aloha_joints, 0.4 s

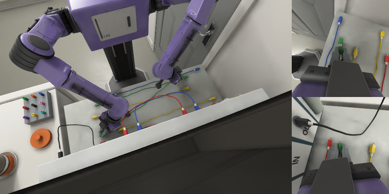R joints 120 12 34 95 67 86 -64, 550 -232 30, 22 -60 -77, -94 -34 0, 14. L joints 132 17 31 119 80 92 -39, 401 255 50, -6 63 -77, 99 10 1, 14. Torso joints 735. Base. Camera 717 -67 776, -34 13 -93, 34 94 0
[2.312, 0.290, 0.543, 2.071, 1.394, 1.602, -0.683, 0.15, 2.096, 0.210, 0.591, 1.664, 1.170, 1.507, -1.116, 0.15, 0.735, 0.000, 0.000, 0.000]

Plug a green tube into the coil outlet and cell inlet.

[2.522, 0.307, 0.697, 2.169, 1.394, 1.602, -0.834, 0.09, 2.289, 0.316, 0.598, 2.033, 1.087, 1.475, -1.006, 0.09, 0.735, 0.000, 0.000, 0.000]
